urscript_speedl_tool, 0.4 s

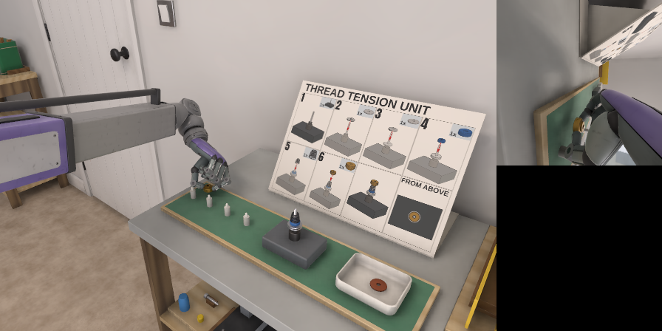R -119 501 790, -23 70 -68, 95 0 -32, 5, tips 18 29 104, 18 65 105, 7 33 78, -8 29 71, -17 31 62. Base. Camera 531, -1 48 88, 100 3 0

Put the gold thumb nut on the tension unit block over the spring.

speedl(in_tool([-0.002, 0.001, -0.009, 0.00, 0.06, -0.07]), a=5)
rq_move(249)
set_thumb([0.000, 0.000, 0.000])
set_index([0.000, 0.000, 0.000])
set_middle([0.000, 0.000, 0.000])
set_ring([0.000, 0.000, 0.000])
set_little([0.000, 0.000, 0.000])
set_base([0.000, 0.000, 0.000])
